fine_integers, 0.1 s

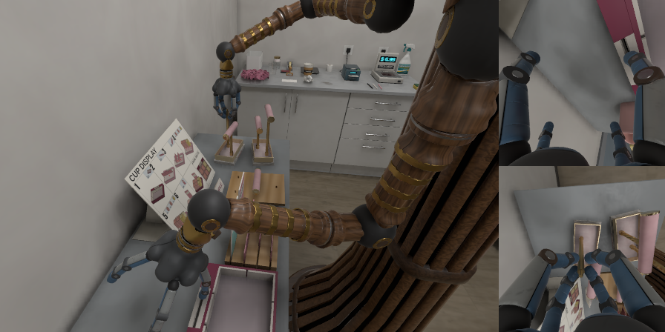R 615 -503 207, 0 0 -100, -67 75 1, 21, tips 0 -21 179, 21 0 179, 0 20 179, -19 0 178. L 604 338 117, 46 8 -88, -86 -22 -47, 195, tips 0 110 179, 110 0 179, 0 -110 179, -110 0 179. Base. Camera 352 667 719, 11 -82 -56, -99 -14 2
61502,-50253,20737,11208,-29335,-77,2136,0,-2069,17863,2063,-4,17859,19,2027,17907,-1927,47,17829,60390,33819,11718,-21562,16910,-4553,19540,0,10976,17883,10982,0,17880,0,-10980,17880,-10981,2,17880,0,0,0

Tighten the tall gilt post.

61513,-50271,20805,16941,-26428,-95,2110,0,-2079,17865,2069,-9,17881,19,2040,17906,-1929,45,17775,60392,33767,11791,-21555,16898,-4555,19540,0,10979,17881,10987,0,17877,0,-10987,17877,-10987,2,17877,14,7,2
